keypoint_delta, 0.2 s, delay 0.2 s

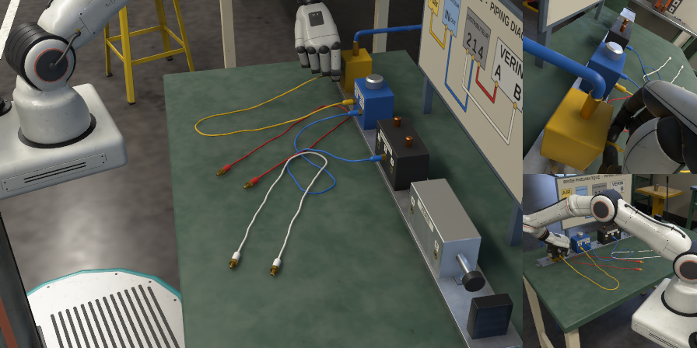R 153 887 1656, 16 99 1, 5 0 -100, 0, tips 23 54 154, 27 79 157, 9 64 89, -15 61 80, -31 60 72. Base. Camera 1778, -2 58 81, 100 4 0

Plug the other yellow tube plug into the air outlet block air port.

R513499503500499504500499495t504514493i502485493m500499500r500500500l501500500 B500500500
